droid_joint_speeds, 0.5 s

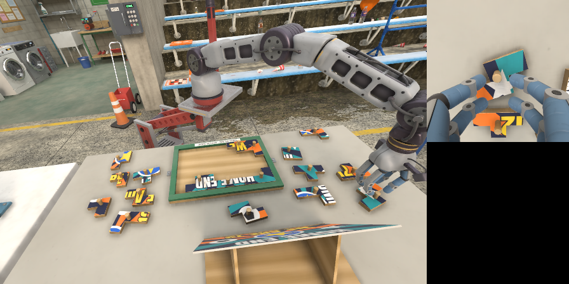R joints 16 71 40 1 69 126, 1030 -209 846, 0 1 -100, -79 -62 -1, 31, tips 19 -23 146, 18 24 146, -18 23 147, -18 -23 147. Torso joints 414. Base. Camera 872 -768 1335, -48 63 -61, 83 55 -8

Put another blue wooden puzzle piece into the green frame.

[0.00, 0.02, -0.01, 0.00, -0.01, 0.00, 0.93, 0.000, 0.016, -0.003, 0.000, -0.014, -0.003, 0.000, -0.016, -0.002, 0.000, 0.016, -0.002, 0.000, 0.000, 0.000, 0.000]
